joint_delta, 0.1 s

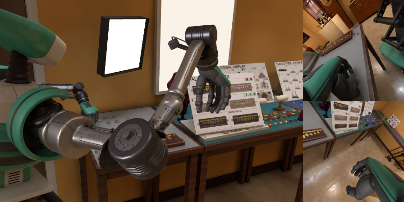R joints 126 85 -78 100 -88 102 -166, 419 -442 338, -19 0 -98, 98 0 -19, 36, tips 15 21 124, 21 72 125, 4 72 125, -12 73 122, -27 75 109. L joints 65 67 -64 82 120 -76 -86, 480 317 12, 0 -7 -100, 1 100 -7, 12, tips 17 -28 106, 17 -66 107, 7 -44 75, -10 -40 66, -21 -39 59. Torso joints 220. Base. Camera -219 -862 600, 67 67 -31, 71 -70 2

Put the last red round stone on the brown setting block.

R500500500500500500500499t500500500i500501500l500500500 L520508472494513496483501t500500500i500501500m500500500r500500500l500500500 B500500500
